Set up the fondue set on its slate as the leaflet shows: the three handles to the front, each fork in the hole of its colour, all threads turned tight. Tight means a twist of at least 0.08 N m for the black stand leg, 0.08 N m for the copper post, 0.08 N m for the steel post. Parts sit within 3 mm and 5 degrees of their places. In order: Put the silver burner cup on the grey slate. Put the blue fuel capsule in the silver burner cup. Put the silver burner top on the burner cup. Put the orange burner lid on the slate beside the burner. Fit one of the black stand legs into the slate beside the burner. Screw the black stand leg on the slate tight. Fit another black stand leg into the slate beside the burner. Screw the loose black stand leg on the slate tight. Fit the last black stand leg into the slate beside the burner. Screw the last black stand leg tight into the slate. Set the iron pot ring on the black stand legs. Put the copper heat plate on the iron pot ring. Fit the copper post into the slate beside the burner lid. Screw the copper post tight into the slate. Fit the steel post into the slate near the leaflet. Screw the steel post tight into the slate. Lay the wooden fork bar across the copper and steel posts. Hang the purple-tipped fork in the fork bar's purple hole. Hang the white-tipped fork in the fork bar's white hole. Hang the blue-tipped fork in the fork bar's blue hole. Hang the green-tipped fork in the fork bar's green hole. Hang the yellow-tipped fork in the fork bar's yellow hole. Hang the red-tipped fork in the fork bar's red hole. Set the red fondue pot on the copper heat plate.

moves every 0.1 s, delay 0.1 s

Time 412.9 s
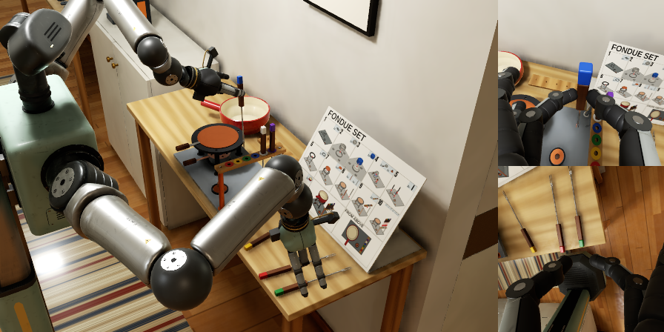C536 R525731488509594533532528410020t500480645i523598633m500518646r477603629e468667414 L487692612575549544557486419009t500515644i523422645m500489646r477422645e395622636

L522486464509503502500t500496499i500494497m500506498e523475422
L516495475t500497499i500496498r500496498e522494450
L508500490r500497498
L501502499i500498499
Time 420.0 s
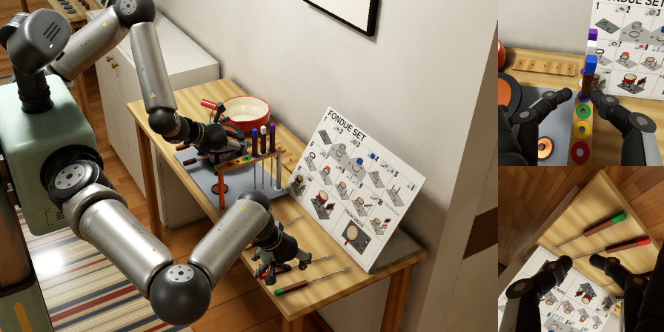C536 R523753499539587530410529533020t500480645i523597634m500518646r477603629e467674413 L490722595575547547554500416021t500520645i523402633m500482647r477404635e423626600

R496517511520540506500i500504496 L464504547490500506500i500497498r500496496e464483549
R496516510517532505500 L465503544488501507500r500496496e452488559
R497516507513524504500i500504497 L466502541487501508500e442498566
R498518505508513502500 L467502541487500508500r500498498e436507563
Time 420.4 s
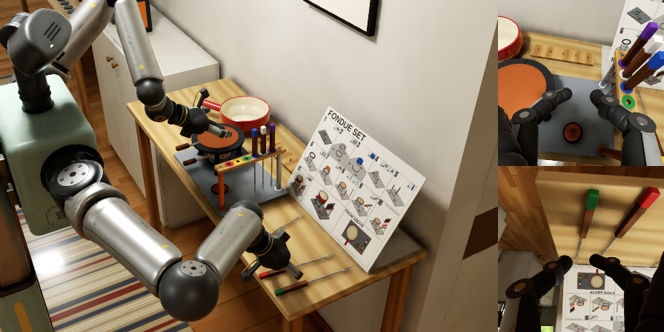C536 R523760503549583528445504584020t500480645i523599632m500518646r477603629e471675416 L475724612570559540554492416021t500520645i523397629m500481647r477401633e404621626

R498518504503505501500 L468502543487500508500e432514553
R498512502i500501499 L466503544487500509500
R498505501 L463503547486500510500
R498500501501500500500 L460504549485499511500r500497498
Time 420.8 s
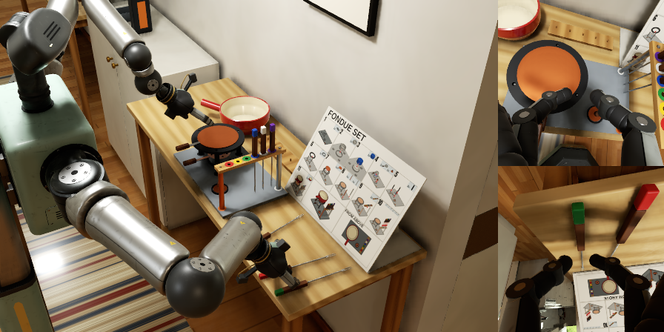C536 R523767504550582527456497590020t500480645i523603629m500518646r477603629e473677418 L461725628562574526555482419021t500520645i523397629m500481647r477403634e368629654

L458504551484499512500e442533515
R499500501500500500500 L457505553484498513500r500496496e454542512
L456505553485498514500r500496496e470543509
L457506552486498513500r500497497e484534505
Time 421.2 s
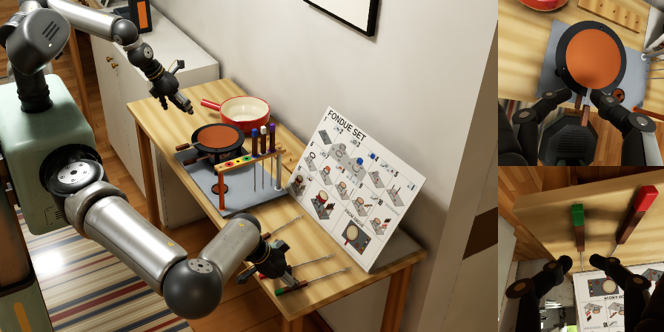C536 R523767504550582528457496590020t500480645i523602629m500518646r477603629e472677417 L443727648549587507560472425021t500520645i523397629m500481647r477401632e335650663

L458506551488498512500e493522503
L463505544492499509500
L470504534496499505500
L481502521499499503500
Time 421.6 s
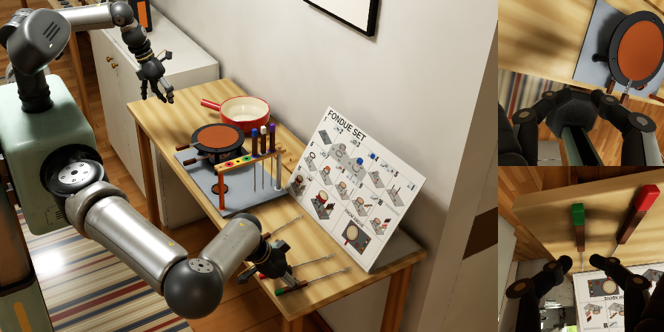C536 R523767504550582528457496590020t500480645i523602629m500518646r477603629e472677417 L426729669535593491566469431021t500520645i523397629m500481647r477398629e326665664

L491501510
hold
hold
hold
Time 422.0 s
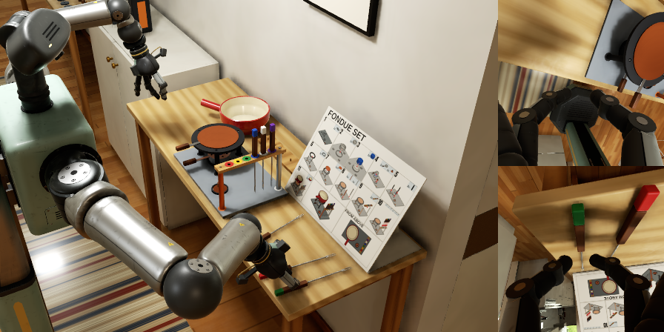C536 R523767504550582528457496590020t500480645i523602629m500518646r477603629e472677417 L421729674533594490567470432021t500520645i523397629m500481647r477398629e325666664

hold
hold
R498499502 L499502501
hold
hold
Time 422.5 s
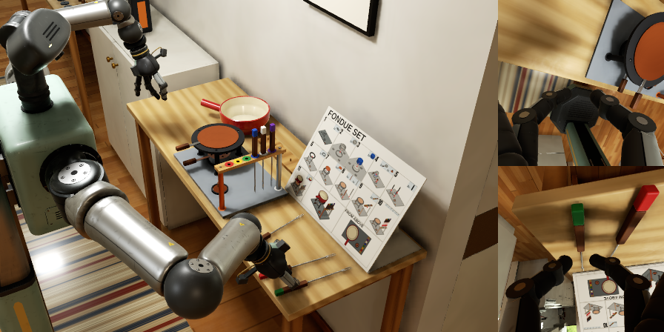C536 R523767504550582528456496590020t500480645i523602629m500518646r477603629e472677417 L421730674533594491567470432021t500520645i523397629m500481647r477398629e325666664

hold
R498511502
R497521503
R497523502
R498518501
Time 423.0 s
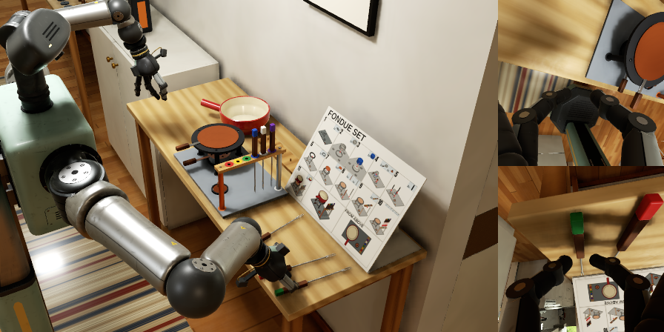C536 R523770504550582528457496590020t500480645i523602629m500518646r477603629e474678419 L421730674533594491567470432021t500520645i523397629m500481647r477398629e325666664

R498511501
hold
hold
L499501501
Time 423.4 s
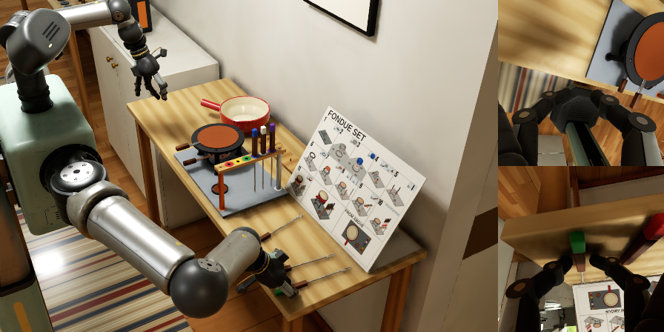C536 R522776505551581528457496590020t500480644i523602629m500518646r477603629e475679420 L421730674533594491567470432021t500520645i523397629m500481647r477398629e325666664

Rm500499500
Rt500504500m500496500
hold
Rm500496500
R498502501500500501500t500504500m500496500
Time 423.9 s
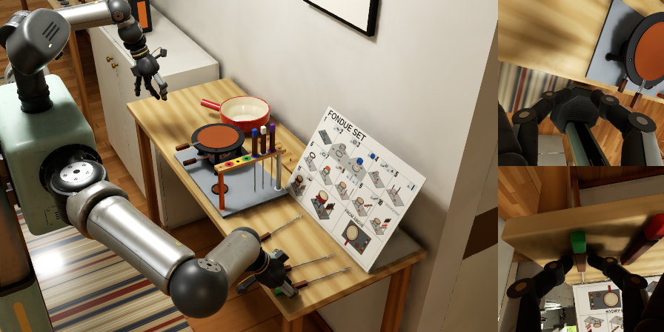C536 R522776504551581528457496590016t500482645i523602629m500515646r477603629e475679420 L421730674533594491567470432021t500520645i523397629m500481647r477398629e325666664

Rt500504500m500496500
Rt500504500m500496500
Rt500504500m500495500
Rt500502499m500497499
Rt500505498i500497503m500493497r500496503
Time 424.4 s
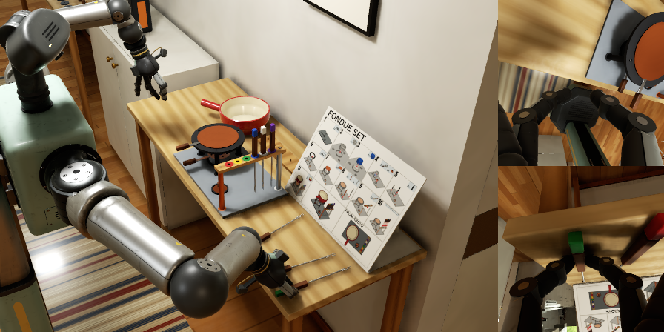C536 R523776504551582528457497590010t500483645i523602629m500511647r477603629e475679420 L421730674533594491567470432021t500520645i523397629m500481647r477398629e325666664

Rt500508496i500494505m500488494r500494505
Ri500494505r500494505
R497501502t500509497i500494505r500494505
R497497502i500494505r500494505
R498491502i500494505r500493505
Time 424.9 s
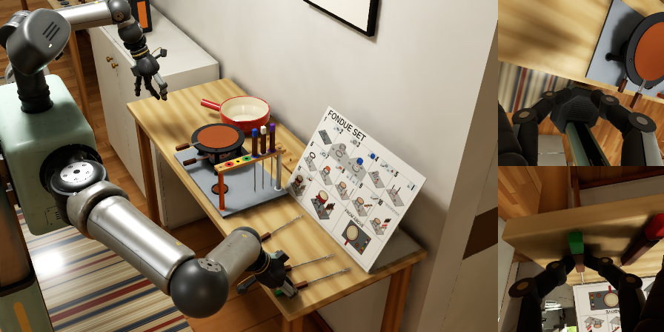C536 R523776504551582528457496590008t500484644i523597634m500510646r477597634e475679420 L421730674533594491567470432021t500520645i523397629m500481647r477398629e325666664

R498483503t500507498i500494504m500491496r500493504
R497476505499499500500t500504499m500494498r500495503
R495466511497495498500t500503499i500499500m500495498r500496502
R493457518494489495500i500499500r500497502
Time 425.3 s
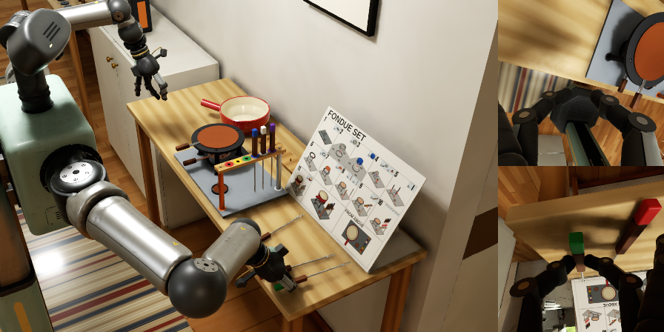C536 R522770505550582528456497590009t500484645i523590639m500511646r477588640e474678419 L421730674533594491567470432021t500520645i523397629m500481647r477398629e325666664

R492450522488480491500t500504499r500498501
R491445525482472487500t500505498i500497502m500493497
R490444525477466483500t500506498i500495503m500491497r500497501
R489443526474462481500i500494503m500490496r500496502e507478511
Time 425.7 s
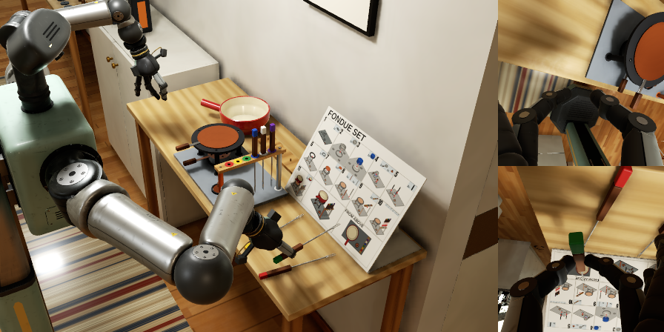C536 R519749513553580529434517573009t500484645i523588640m500511646r477586641e477672423 L421730674533594491567470432021t500520645i523397629m500481647r477398629e325666664

R489446527473462480500t500507497i500495503m500489495r500495503e507473514
R488446529472461479500t500508497i500495502m500488495r500495502e506471517
R487450533471463480500i500495502r500496502e504461522
R485452537471464480500e498448528
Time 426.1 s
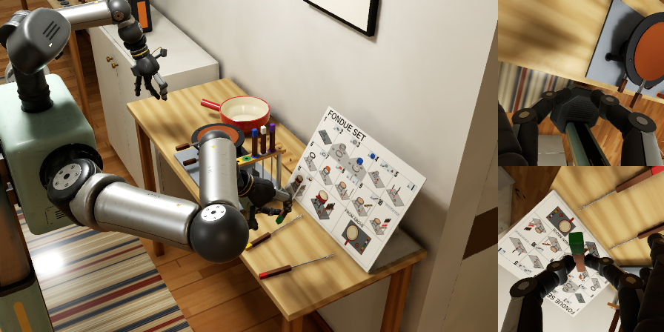C536 R516728522558575531419554521008t500485644i523583643m500510646r477582643e483658434 L421730674533594491567470432021t500520645i523397629m500481647r477398629e325666664

R484455542470464479500i500498501r500499501e492442533
R482460545469465478500e486443537
R482467548469466479500e485455540
R481472550469467479500e482461542
